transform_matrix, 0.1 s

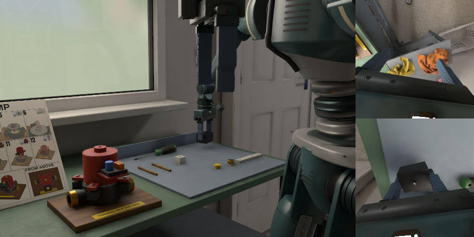R 150 -706 61, 0 -1 -100, 66 75 0, 59. L 345 282 365, 0 0 -100, 0 100 0, 110. Base. Camera 451 739 393, -12 -98 -17, -99 13 0
right matrix: -0.747 0.664 0.002 0.150 0.664 0.747 -0.007 -0.706 -0.006 -0.004 -1.000 0.061; gripper: 0.059
left matrix: -1.000 -0.001 0.000 0.345 -0.001 1.000 0.000 0.282 0.000 0.000 -1.000 0.365; gripper: 0.110
base: 0.000 0.000 0.000

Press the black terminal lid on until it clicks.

right matrix: -0.730 0.684 -0.002 0.174 0.684 0.730 0.000 -0.656 0.002 -0.002 -1.000 0.078; gripper: 0.051
left matrix: -1.000 0.000 0.000 0.345 0.000 1.000 0.000 0.282 0.000 0.000 -1.000 0.365
